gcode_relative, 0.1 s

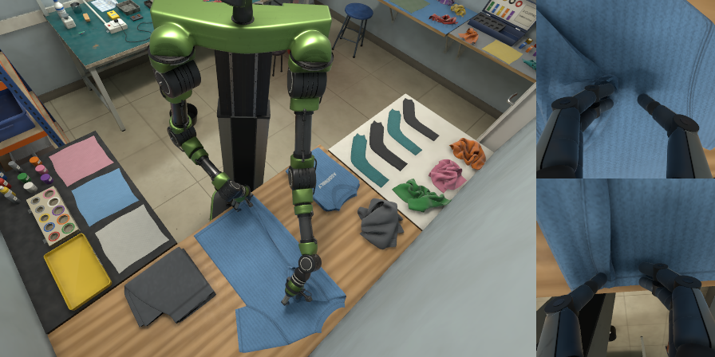R 218 -3 802, 0 1 -100, 64 -77 0, 43, tips 0 -35 146, 12 26 146, -12 26 147. L 680 220 808, 23 1 -97, 62 -77 14, 32, tips 0 25 146, 12 -24 146, -12 -24 146. Base. Camera 919 18 2160, -54 7 -84, 3 100 7

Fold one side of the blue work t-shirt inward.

T1 G91 G1 X4.6 Y-6.4 Z-0.1 A0.0 B0.0 C0.0 S26.1
T1 M100 (thumb) 0.0 7.6 -2.0
T1 M100 (index) 0.0 -5.5 -1.0
T1 M100 (middle) 0.0 -4.3 -1.0
T2 G91 G1 X4.5 Y-7.6 Z0.3 A-0.4 B-0.7 C0.0 S35.3
T2 M100 (thumb) 0.0 1.9 0.1
T2 M100 (index) 0.0 -2.0 0.1
T2 M100 (middle) 0.0 -1.1 0.0
